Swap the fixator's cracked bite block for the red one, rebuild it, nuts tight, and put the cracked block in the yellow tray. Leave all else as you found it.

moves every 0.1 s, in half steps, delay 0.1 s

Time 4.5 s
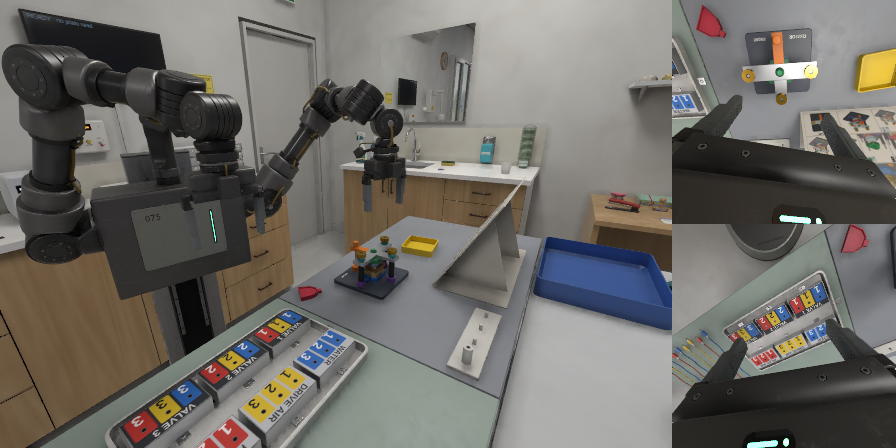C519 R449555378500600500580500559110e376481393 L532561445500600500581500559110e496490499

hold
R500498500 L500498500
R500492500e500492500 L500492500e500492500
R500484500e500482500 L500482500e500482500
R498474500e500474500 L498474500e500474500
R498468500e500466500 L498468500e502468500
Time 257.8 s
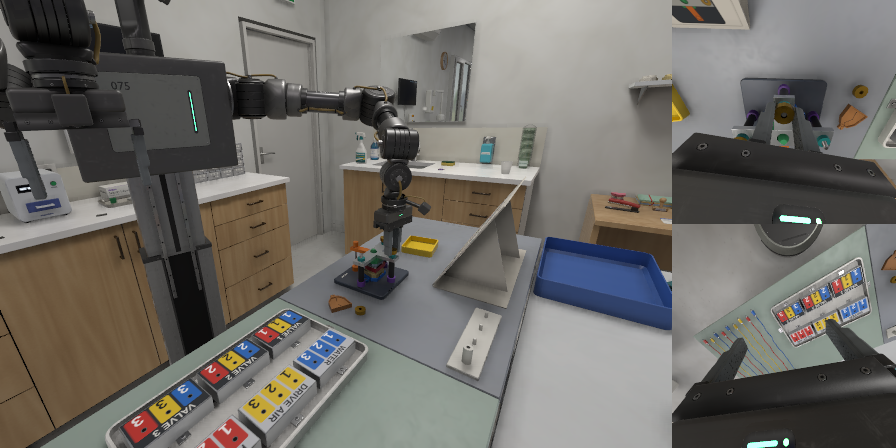C519 R414524351500600500580500559110e359420351 L537593439500600500412500452025e532493491

L500504498500622500500
L500504500500624500500e500484490
Re500500498 L500504500500626500500
L500504500500626500500
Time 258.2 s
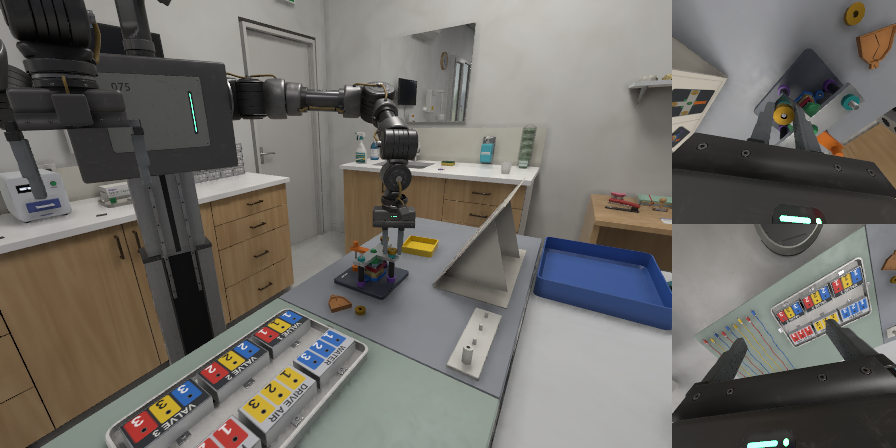C519 R414524351500600500581500559110e360419350 L537593439500600500407500536028e532491489

L500502500500626500500e500484492
L500502500500616500500
L500500500500576500500
hold
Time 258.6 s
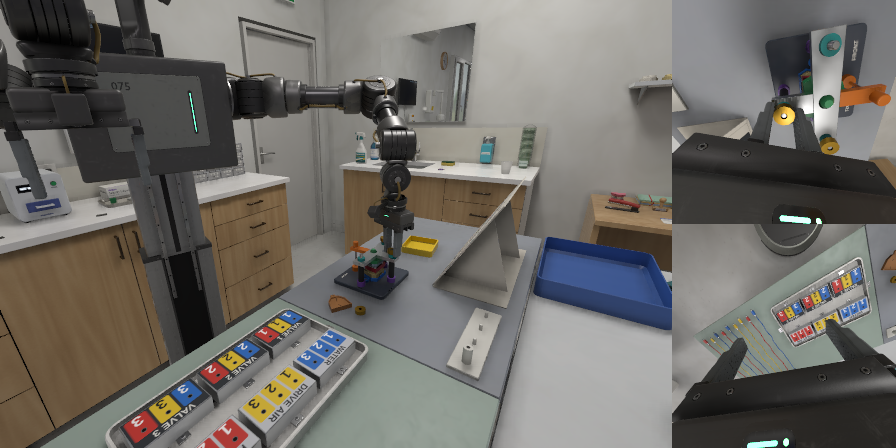C519 R414524351500600500581500559110e359420351 L537594439500600500464500593027e532488488

hold
L500500500500502500500
hold
hold
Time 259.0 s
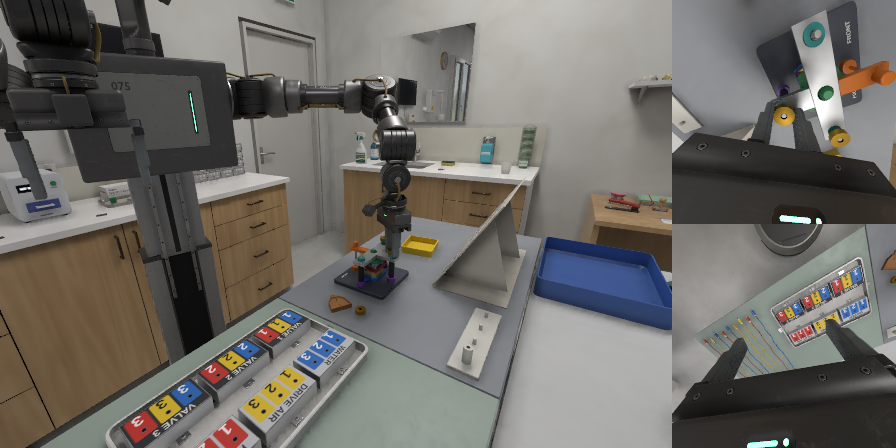C519 R414524351500600500581500559110e359420351 L537594439500600500470500595027e532488488

L500500500500500500516
hold
hold
hold
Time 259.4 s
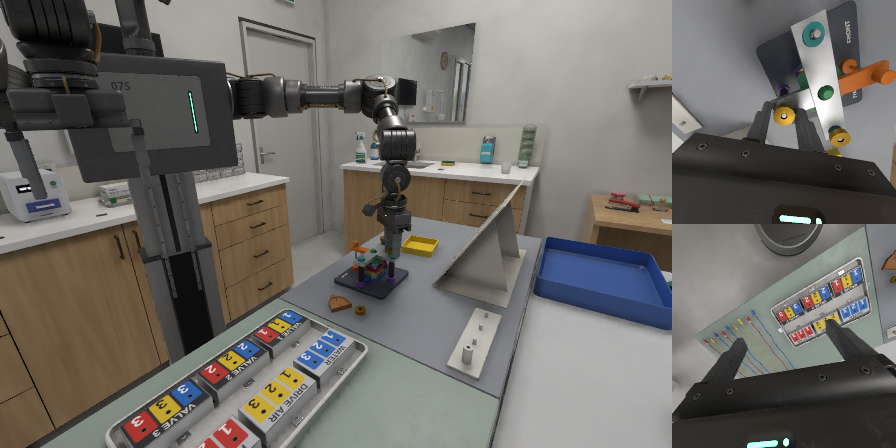C519 R414524351500600500581500559110e359420351 L537594439500600500470500595043e532488488

L498498500
L498490500
L500482500
L500476500
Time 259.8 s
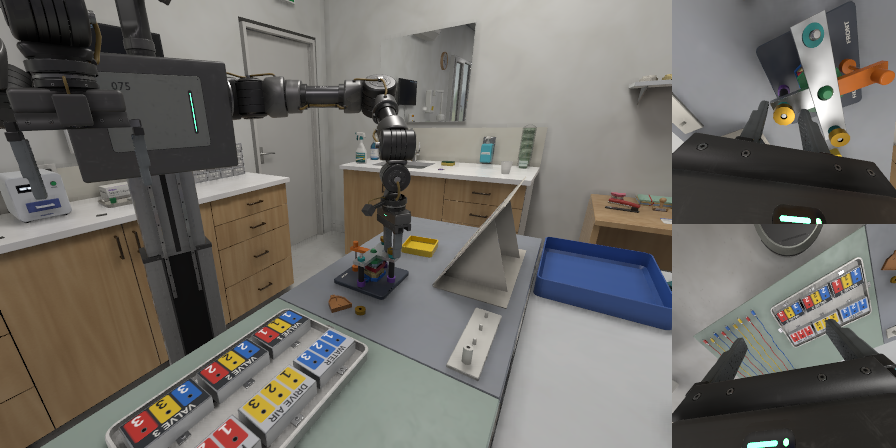C519 R414524351500600500581500559110e359420351 L537592439500600500470500595043e532487489

L498476500500496500505
L495480495500478500500
L490490488500456500500
L483498476500430500500
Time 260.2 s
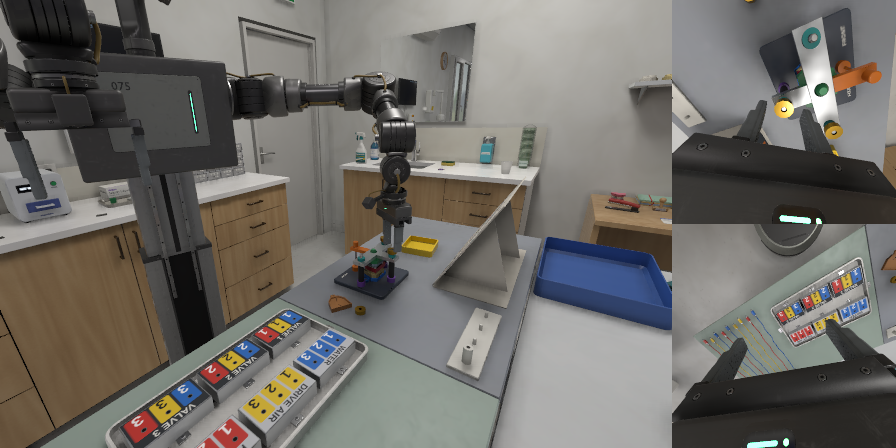C519 R414524351500600500581500559110e359420350 L537588439500600500464500593048e532486489

L476506468500410500500
L468512458500398500500
L461520452500396500500e497518450
L460524450500398500500
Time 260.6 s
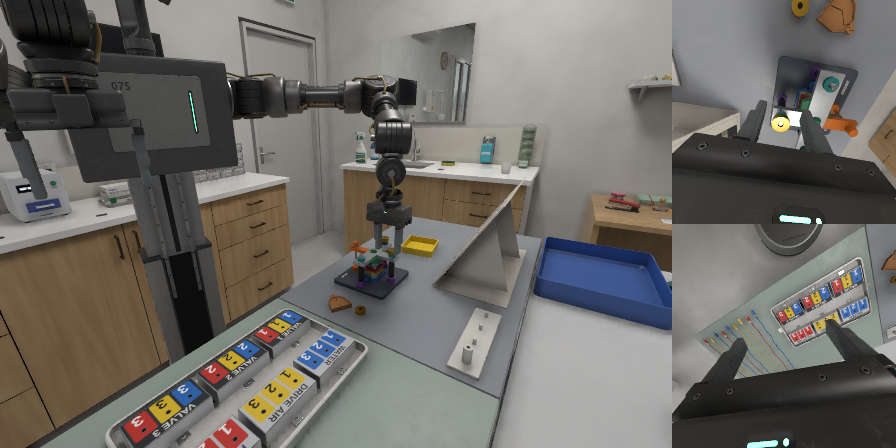C519 R414524351500600500581500559110e359420351 L532589432500600500418500557048e532489484

L458528450500396500500
L458534450500396500500
L460536448500398500500
L460538448498398500500
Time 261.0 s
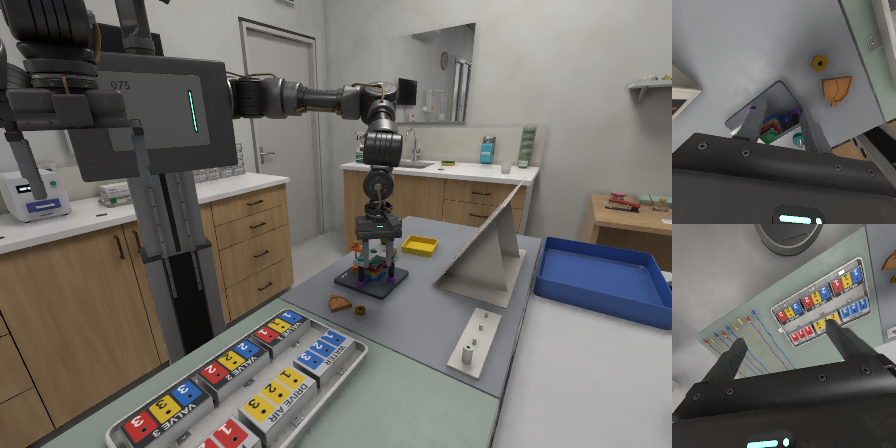C519 R414524351500600500581500559110e359419350 L522596420500600501403500477048e530497470

L460538450498396500500
L463538457500396500500e483540457
L471534465500400500500e483538459
L477528472500420500500e486530472
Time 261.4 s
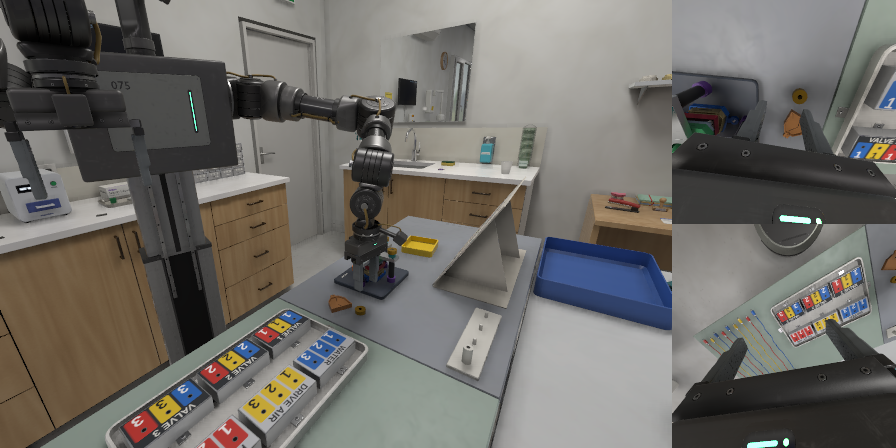C519 R414524351500600500580500559110e359420351 L515604410499600500444500417048e526506461

L484524482500442500500
L492516488500466498500
L497510495500484500500
hold
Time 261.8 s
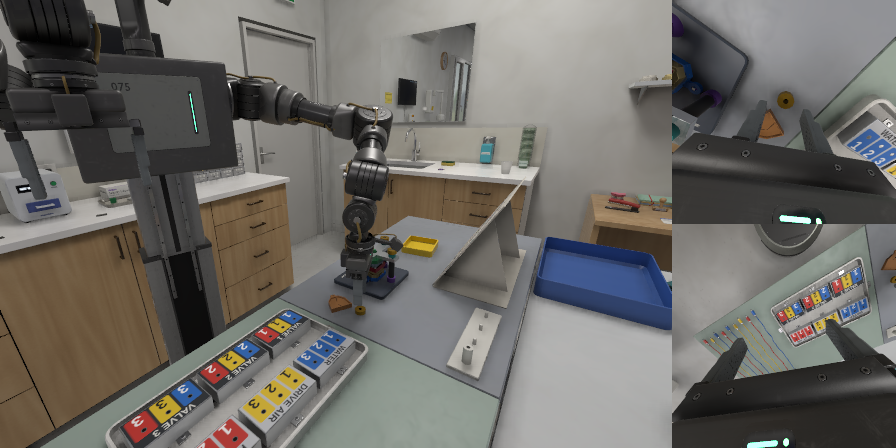C519 R414524351500600500581500559110e359420351 L512609407500600500478500402048e524510458

hold
hold
L500514498
L501530496
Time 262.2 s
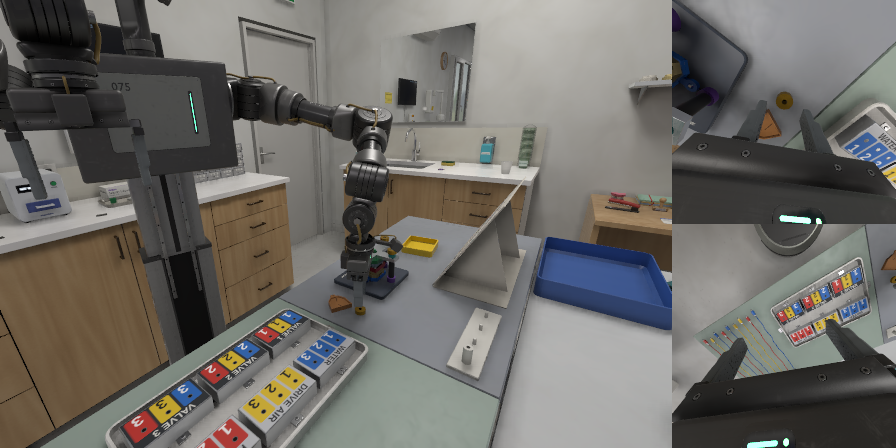C519 R414524351500600500581500559110e359420351 L512610406499600500479500402048e524511458

L500540498
L500538498
L500528500
L500518500498500498460
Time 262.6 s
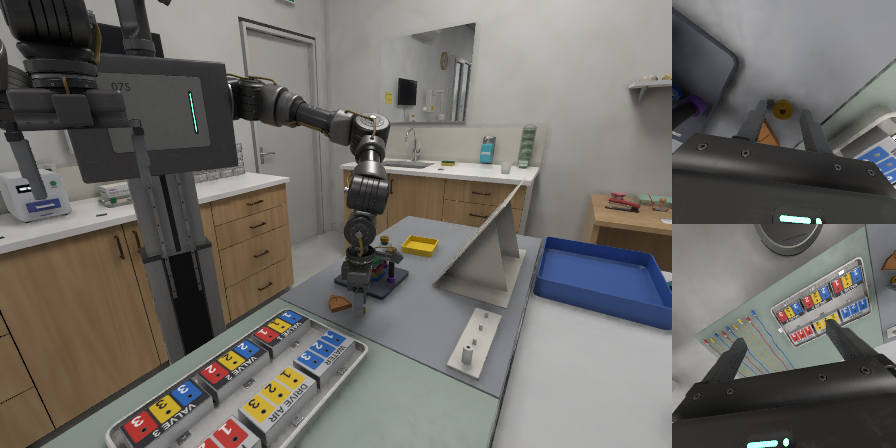C519 R414524351500600500581500559110e359420351 L512617406499600500479500402048e522515456

L500510500498500498460
L500506502500500500460
L500502500500500500464
L500500500
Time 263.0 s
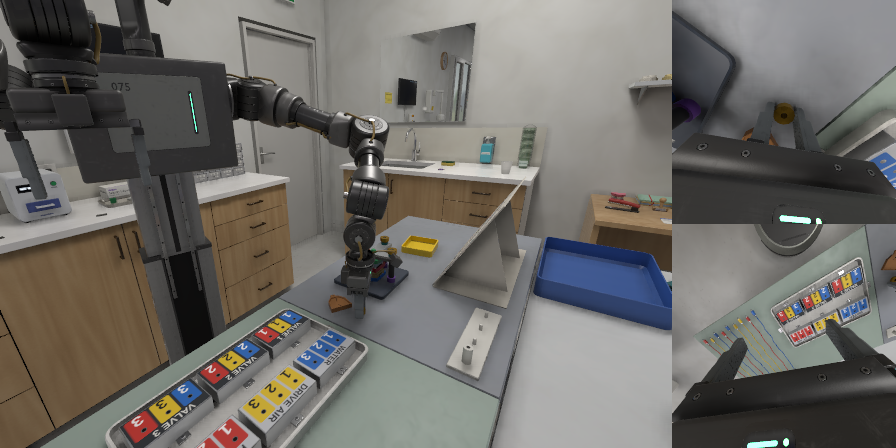C519 R414524351500600500581500559110e359420351 L512619406500600500479500402026e522516456

hold
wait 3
L500492500
L500482502500496500500
L501470504500478500500
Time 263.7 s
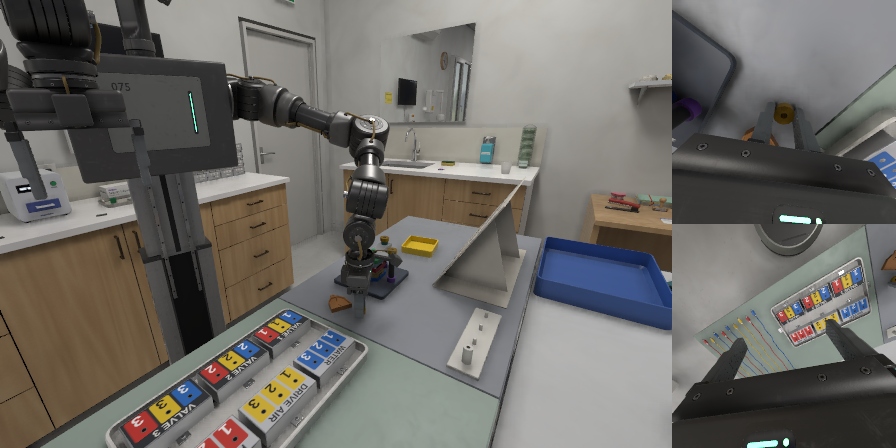C519 R414524351500600500581500559110e359420351 L512617406500600500480500402026e522515457

L502464511500456500500
L502456519500428500500
L502452527500406500500
L502450535500396500500e517482543
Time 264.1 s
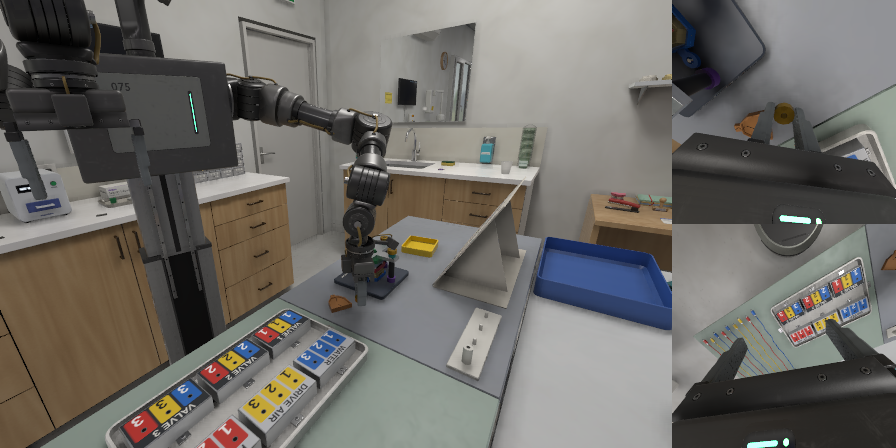C519 R414524351500600500581500559110e359420351 L512608410501600499527499404026e525513463

L503450542500396502500e519470543
L504448544500396502500e520452537
L504446546502394502500e518450537
L504446544502394500500e516446536
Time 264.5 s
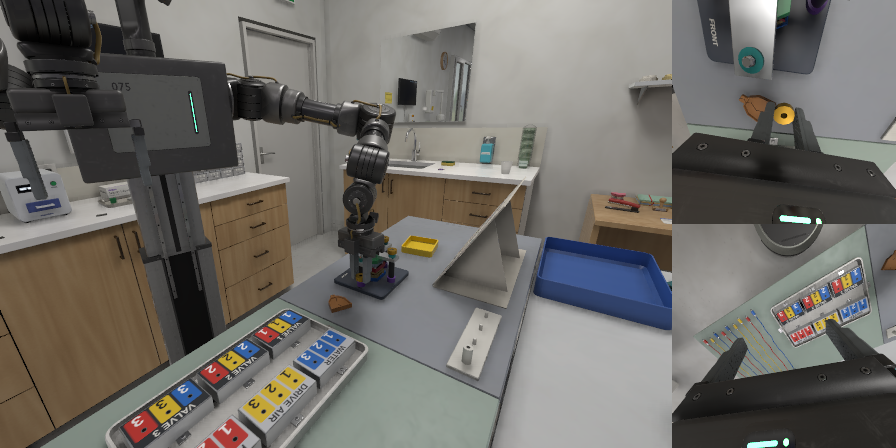C519 R414524351500600500581500559110e359420351 L513599418500600499580499440026e528507470

L503452544502396500500e514454540
L504456544500396500500e510456537
L504458544500394500500e509460543
L503462540500394500500e506462536
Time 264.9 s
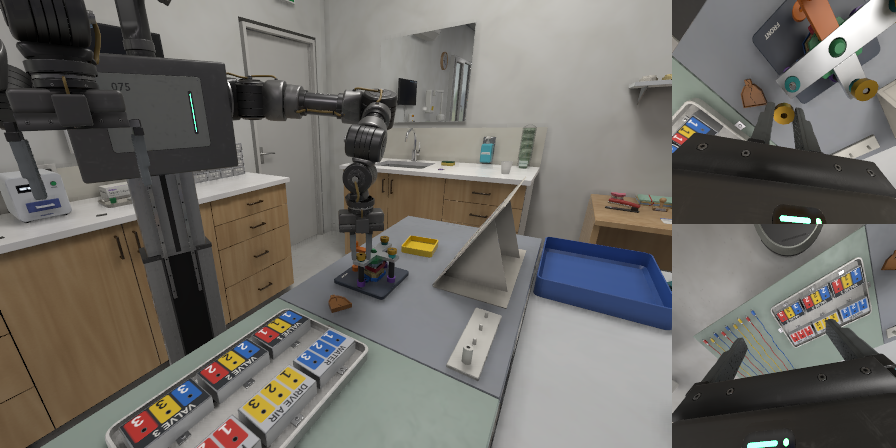C519 R414524351500600500581500559110e359420351 L514588428501600500598499521026e531495481

L503468533500398502500e504470530
L503474525500416500500
L500478516500440500500
L500486508502466500500
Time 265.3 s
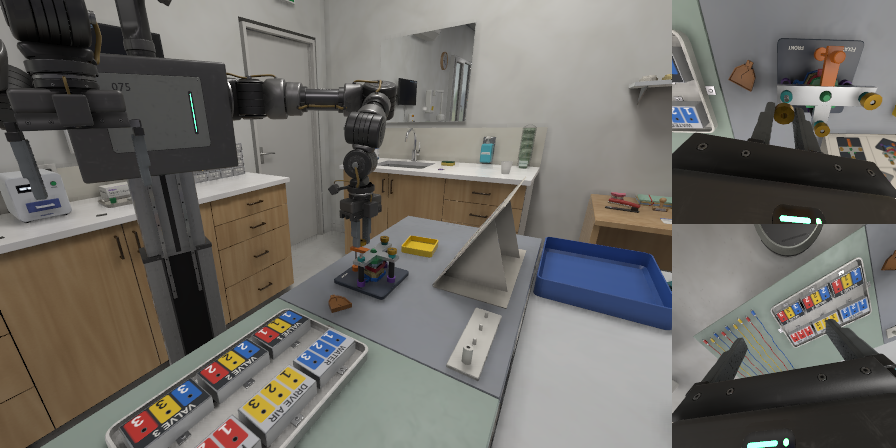C519 R414524351500600500580500559110e359420351 L515582434501600500569500573026e532491487

L499492504500484500500
L500496500
hold
hold
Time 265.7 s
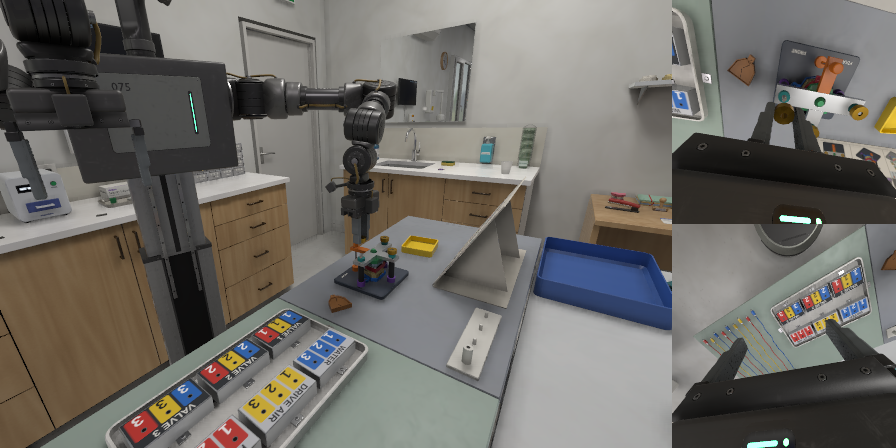C519 R414524351500600500581500559110e359420351 L515581434501600500563500578026e532490487

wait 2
L500508502
L499516504
L500524502
L500526500
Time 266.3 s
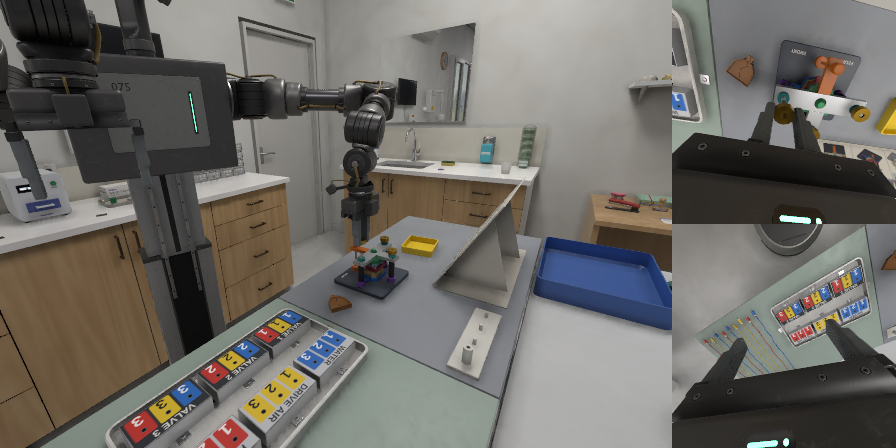C519 R414524351500600500581500559110e359420351 L515584434501600500563500577026e532492487

L500528500
L500528502
L498524500
L498520500
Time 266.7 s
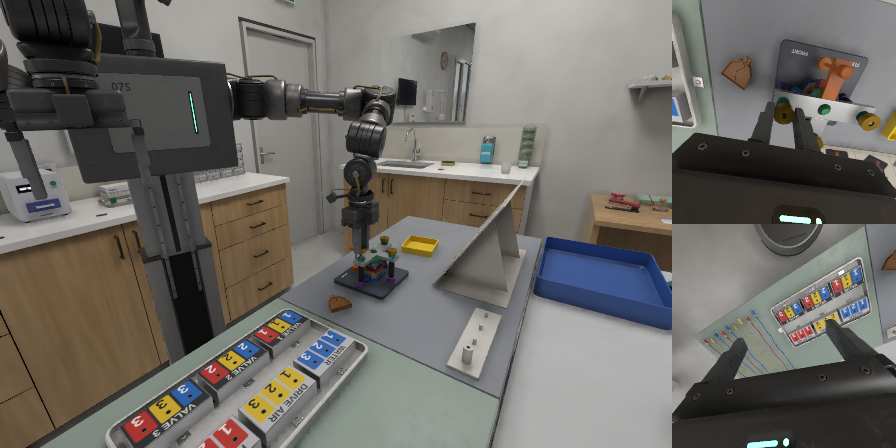C519 R414524351500600500581500559110e359420351 L515590434501600500563500577026e532495486

L500514500
L500508500
hold
hold
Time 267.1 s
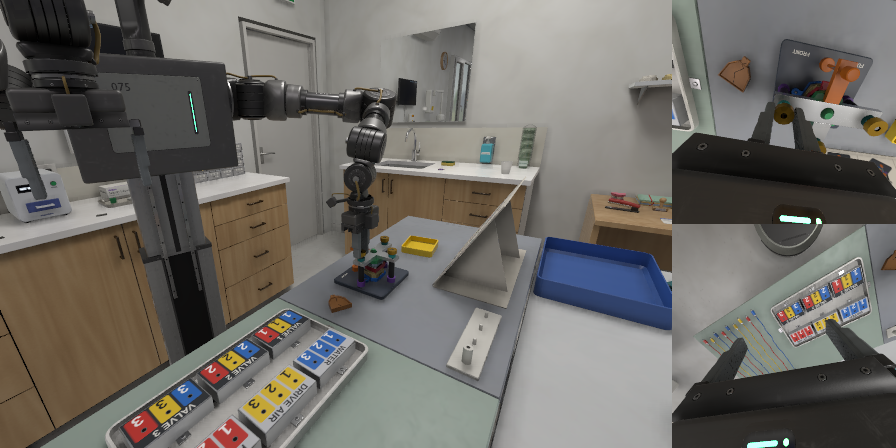C519 R414524351500600500581500559110e359420351 L515592434501600500563500577026e532496486

L500502500502548500500
L500502500502596500500e501494496
L500502500500616500500
L502502500500620500500e501488496
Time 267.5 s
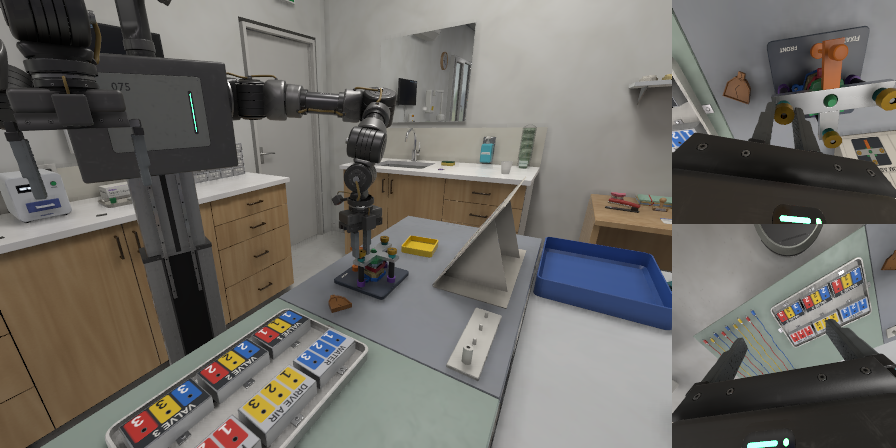C519 R414524351500600500581500559110e359420351 L515592434500600500594500534025e532496486

L502502500500622500500
L502502500500620500500
L502502500500620500500e500488492
L502502498500620500500
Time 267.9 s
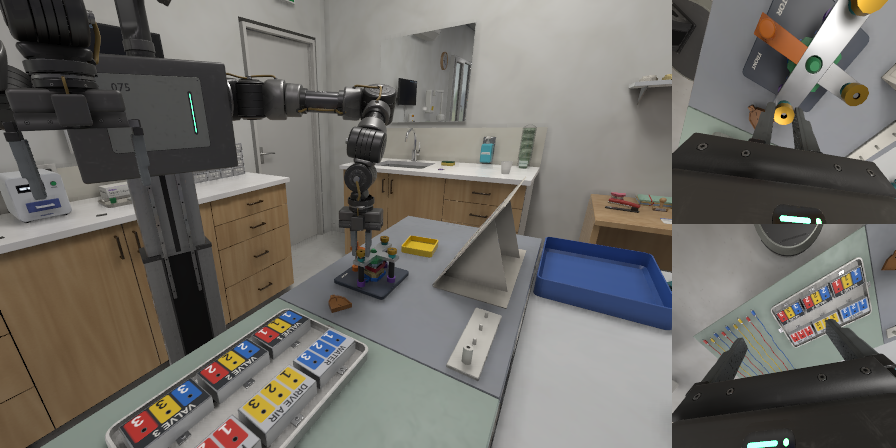C519 R414524351500600500580500559110e359420351 L515592434500600500587500450025e532493485

L502502498500620500500
L502502498500620500500
L502502498500620500500
L502502498500620500500e500490492
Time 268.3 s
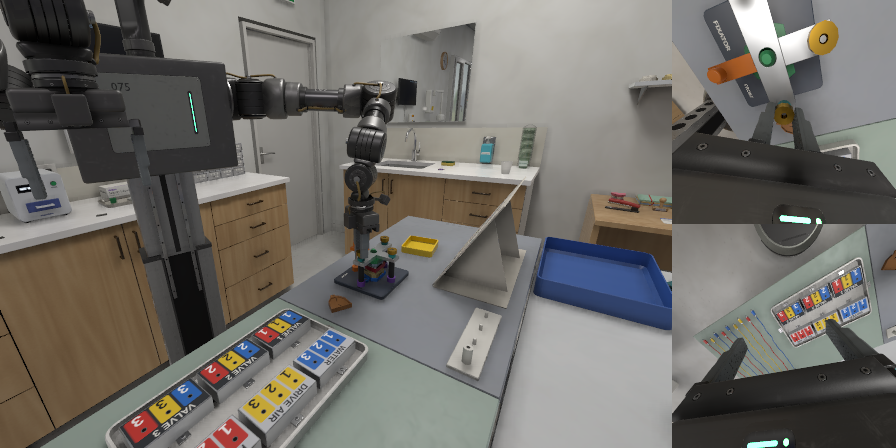C519 R414524351500600500581500559110e359420351 L515592434500600500519500402025e532492484

L500502498500622500500
L500502498500622500500
L500502498500620500500e500490492
L500502498500620500500
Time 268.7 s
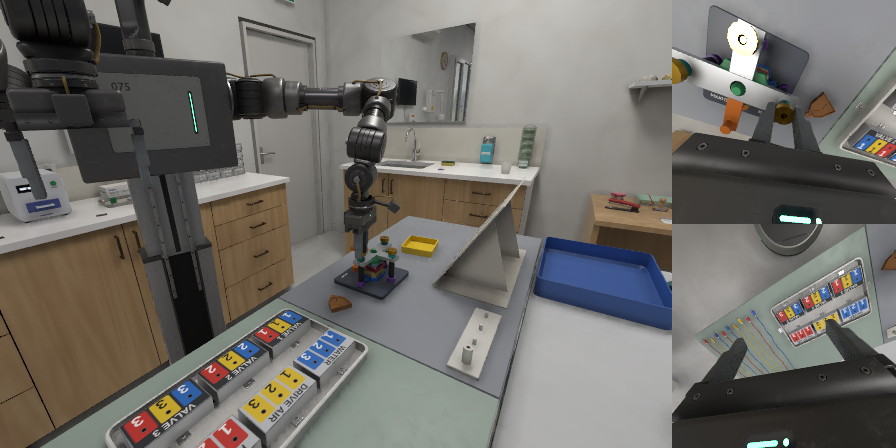C519 R414524351500600500580500559110e359420351 L515592434500600500437500422025e532490482

L500502498500622500500
L500502498500622500500e500486490
Re500500498 L500502498500620500500e500498498
L500502498500620500500
